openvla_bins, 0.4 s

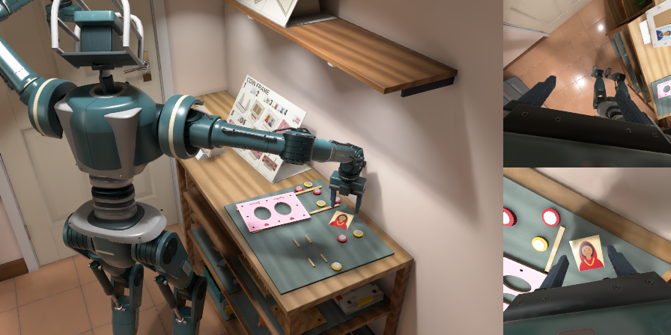R 316 132 1639, 1 83 56, 90 24 -37, 72. L -628 -442 1681, 1 83 55, 95 16 -26, 110. Base. Camera 1879, -1 -83 -55

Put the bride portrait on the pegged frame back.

127 133 132 126 128 128 168 128 128 128 128 128 128 255 128 128 128
